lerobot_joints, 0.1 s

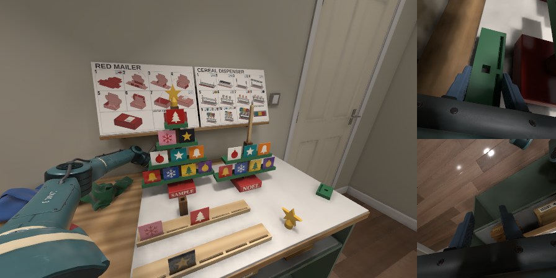R joints 120 85 -105 132 99 -89 17, 338 -313 139, 15 10 -98, -51 86 1, 42. L joints 76 68 -90 42 146 -64 96, 556 557 37, 57 -47 -67, -64 -77 0, 49. Torso joints 298. Base. Head 31 20. Camera 110 48 467, 80 48 -34, 52 -86 0
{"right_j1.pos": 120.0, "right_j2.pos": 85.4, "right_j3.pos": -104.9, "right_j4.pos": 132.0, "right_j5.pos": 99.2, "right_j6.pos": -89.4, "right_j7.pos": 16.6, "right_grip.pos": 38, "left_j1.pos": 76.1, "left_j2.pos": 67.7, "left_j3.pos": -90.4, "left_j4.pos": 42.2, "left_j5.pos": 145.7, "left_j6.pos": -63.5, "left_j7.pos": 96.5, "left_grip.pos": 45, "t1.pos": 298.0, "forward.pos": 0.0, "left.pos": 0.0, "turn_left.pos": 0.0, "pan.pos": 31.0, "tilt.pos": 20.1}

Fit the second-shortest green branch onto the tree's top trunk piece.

{"right_j1.pos": 120.0, "right_j2.pos": 85.4, "right_j3.pos": -104.9, "right_j4.pos": 132.0, "right_j5.pos": 99.2, "right_j6.pos": -89.4, "right_j7.pos": 16.6, "right_grip.pos": 38, "left_j1.pos": 76.2, "left_j2.pos": 72.8, "left_j3.pos": -89.2, "left_j4.pos": 44.4, "left_j5.pos": 145.4, "left_j6.pos": -66.6, "left_j7.pos": 95.5, "left_grip.pos": 36, "t1.pos": 298.0, "forward.pos": 0.1, "left.pos": -0.1, "turn_left.pos": 0.0, "pan.pos": 30.9, "tilt.pos": 20.1}
